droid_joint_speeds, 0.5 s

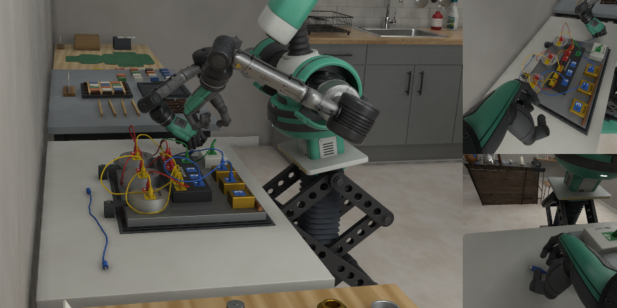R joints 92 58 -99 105 113 -109 -89, 324 -283 30, -25 -45 -86, -87 50 -1, 14, tips 18 27 107, 18 67 108, 6 43 74, -10 40 66, -21 40 59. L joints 91 84 -55 97 119 -100 -10, 401 368 261, -42 -13 -90, -73 63 25, 12, tips 17 -28 106, 18 -66 107, 7 -44 74, -10 -40 66, -21 -39 60. Torso joints 195. Base. Camera 763 1915 680, -24 -93 -29, -97 24 4

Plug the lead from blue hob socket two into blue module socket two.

[-0.04, -0.02, -0.01, -0.03, -0.04, 0.03, -0.02, 0.86, 0.000, 0.000, 0.000, 0.000, 0.000, 0.000, 0.000, 0.000, 0.000, 0.000, 0.000, 0.000, 0.000, 0.000, 0.000, 0.00, 0.00, 0.00, 0.00, 0.00, 0.00, 0.00, 0.88, 0.000, 0.000, 0.000, 0.000, 0.000, 0.000, 0.000, 0.000, 0.000, 0.000, 0.000, 0.000, 0.000, 0.000, 0.000, 0.000, 0.000, 0.000, 0.000]
